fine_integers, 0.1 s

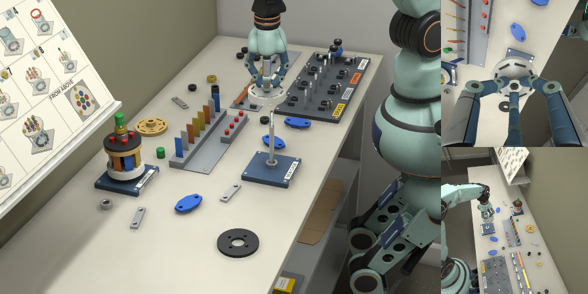R 350 232 228, 1 -1 -100, -89 45 -1, 21, tips 0 -19 146, 16 9 146, -16 9 146. Base. Camera 232 1722 977, 13 -84 -52, -99 -13 -4
35039,23241,22830,-16399,26784,-139,2079,0,-1882,14550,1569,925,14569,-1603,853,14565,0,0,0

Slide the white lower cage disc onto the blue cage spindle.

33744,26353,22430,-16412,26730,-6,582,0,-14,13574,-882,-499,12980,816,-612,12964,-7,11,1
